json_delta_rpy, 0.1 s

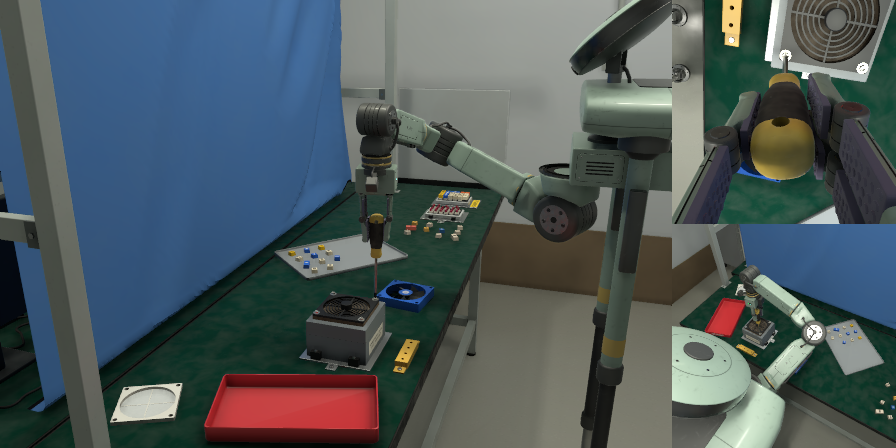R 614 220 266, 0 0 -100, 99 14 0, 30. Base. Camera 257 1463 712, 32 -89 -31, -94 -33 -2

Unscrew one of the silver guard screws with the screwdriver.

{"arm": {"position": {"x": 1.0, "y": -0.4, "z": 0.0}, "rotation": {"roll": 0.0, "pitch": 0.0, "yaw": 12.9}, "grip": 0.18}}
